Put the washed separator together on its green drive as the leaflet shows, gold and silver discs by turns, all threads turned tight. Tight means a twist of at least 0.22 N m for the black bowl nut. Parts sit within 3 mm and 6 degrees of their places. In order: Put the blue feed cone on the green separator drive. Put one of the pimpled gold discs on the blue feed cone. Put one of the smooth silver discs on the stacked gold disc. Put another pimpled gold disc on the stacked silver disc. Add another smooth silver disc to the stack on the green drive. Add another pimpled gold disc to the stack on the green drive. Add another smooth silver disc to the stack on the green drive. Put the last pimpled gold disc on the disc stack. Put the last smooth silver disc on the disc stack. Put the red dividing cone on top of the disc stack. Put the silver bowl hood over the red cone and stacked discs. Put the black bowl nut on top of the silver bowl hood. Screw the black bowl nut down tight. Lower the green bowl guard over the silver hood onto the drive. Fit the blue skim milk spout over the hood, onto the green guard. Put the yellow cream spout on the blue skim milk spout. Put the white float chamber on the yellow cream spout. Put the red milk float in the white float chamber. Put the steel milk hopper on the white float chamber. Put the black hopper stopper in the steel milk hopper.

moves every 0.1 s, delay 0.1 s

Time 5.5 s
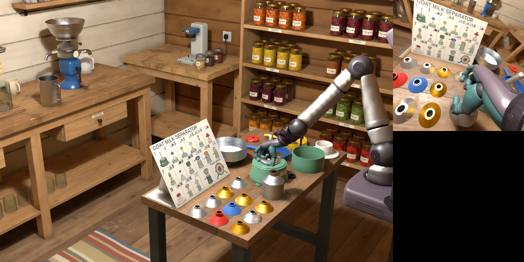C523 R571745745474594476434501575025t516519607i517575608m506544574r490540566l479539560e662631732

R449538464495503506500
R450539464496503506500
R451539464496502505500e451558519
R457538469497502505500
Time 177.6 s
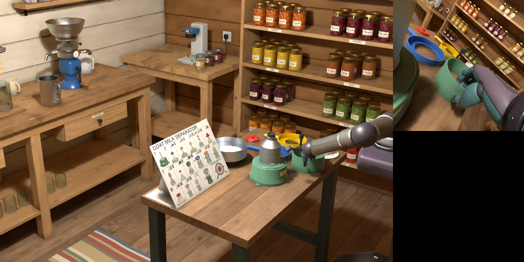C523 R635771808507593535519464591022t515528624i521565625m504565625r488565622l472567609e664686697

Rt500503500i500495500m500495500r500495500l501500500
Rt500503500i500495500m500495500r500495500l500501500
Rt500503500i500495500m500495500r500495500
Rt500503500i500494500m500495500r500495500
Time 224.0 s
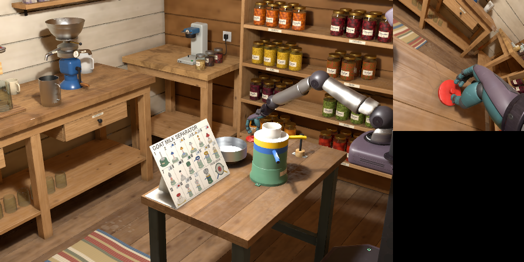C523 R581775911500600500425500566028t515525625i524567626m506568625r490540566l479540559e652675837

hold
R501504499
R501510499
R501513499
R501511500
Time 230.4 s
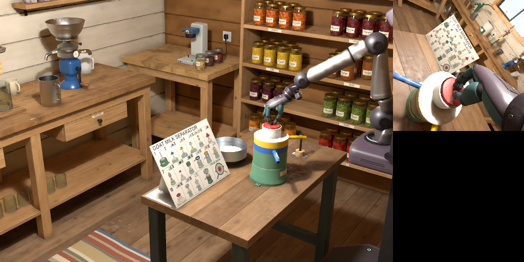C523 R589714797495600506400495503008t515535624i523557625m506559625r490543556l478542551e695617785

R502513500
hold
R502502500
hold
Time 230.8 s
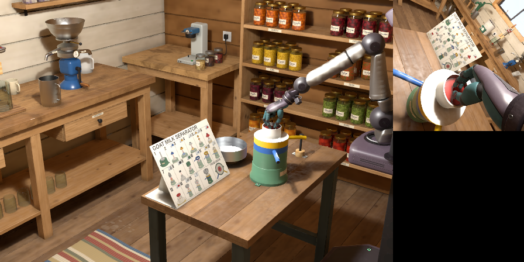C523 R589719797495600506400495503008t515535624i523557625m506559625r490543556l478542551e692618786

hold
Rt500504499m500497499
R501498501t501500500i500501500m500499500
Rt500498500i500502500m500502500
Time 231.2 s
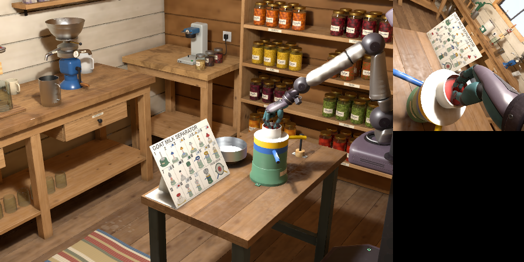C523 R589719797495600506400495503008t515535624i523557625m506559625r490543556l478542551e692618786

R501498500t500496500i500505500m500504500
R502498500t499490500i500512500m500511500r500499502l500499501
R502496500t500487500i500515500m500514500r500497504l501497503
R502486501t500490500i500511500m500510500r500499505l500499504
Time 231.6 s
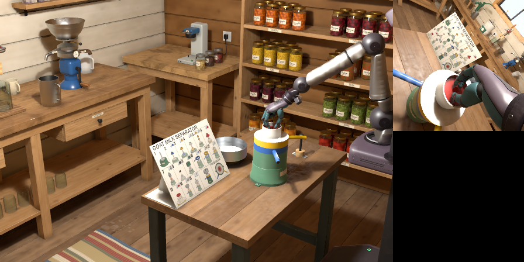C523 R589718797495600506400495503024t515528624i523566625m506567626r490542557l478541551e692618786

R500474502r500499503l501499503
R490462511499502500500r500500502l500501504
R478459522499503499500r500500502l501499504
R464475536499503499500r500500502l501499504
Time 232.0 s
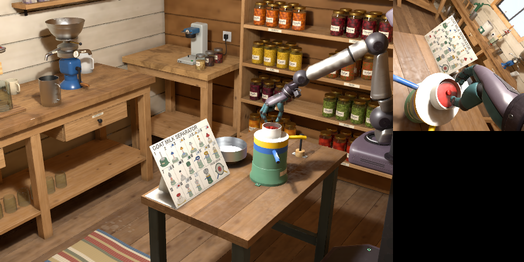C523 R587708799495600505400495504039t515520624i523574625m506574626r490541561l478540556e695617785

R457499544499503499500r500500502
R455523546498504499500r500500502e445521520
R457537544498505499500r500500502
R460546540499505499500r500500502
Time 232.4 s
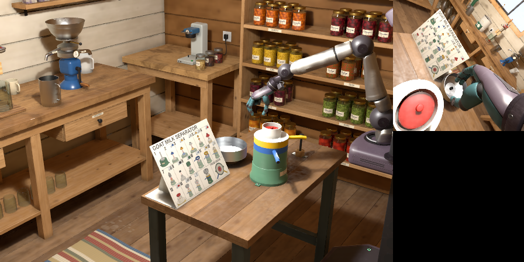C523 R571709814498600504400497508039t515520624i523574625m506574626r490541564l479539559e682622791

R463551538499505500500
R464553536499504500500r500499501
R464554536499504500500
R464554536499504500500
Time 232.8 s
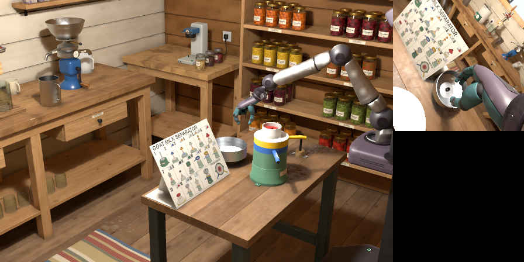C523 R557727828499600502401499514039t515520624i523574625m506574626r490540566l479539560e662634799

R465553535499504500500
R469550532499504500500
R474545526499503501500
R484537516499502501500
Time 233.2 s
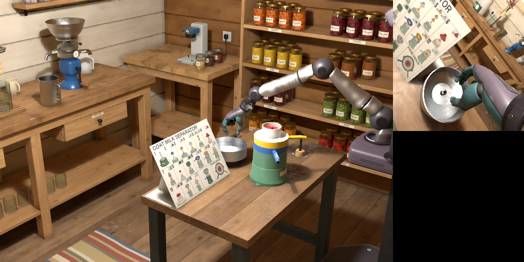C523 R545747840501600500402501519039t515520624i523574625m506574626r490540566l479539560e647652808

R492528507
R499516502
hold
hold
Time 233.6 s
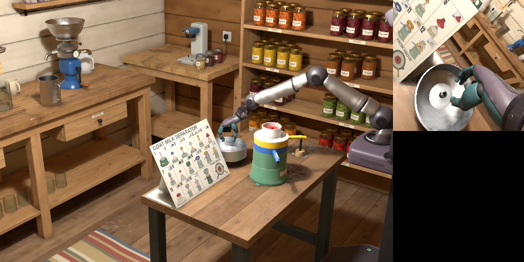C523 R541756843500600499402500520039t515520624i523574625m506574626r490540566l479539560e642662812

hold
R501511500
R501524500
R501537500
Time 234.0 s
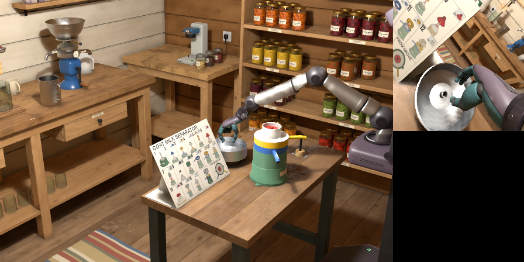C523 R541758843500600500402500520039t515520624i523574625m506574626r490540566l479539560e641663812

R501541501
R501538500
R501531500
R501524499
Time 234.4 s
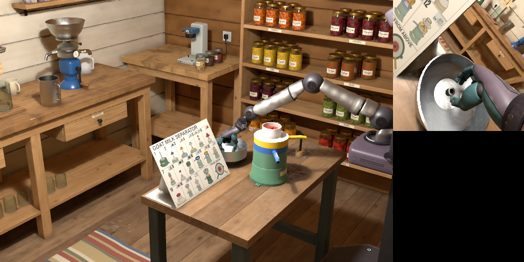C523 R541773843500600500402500520039t515520624i523574625m506574626r490540566l479539560e638671815

R502519500
R502511500
hold
hold
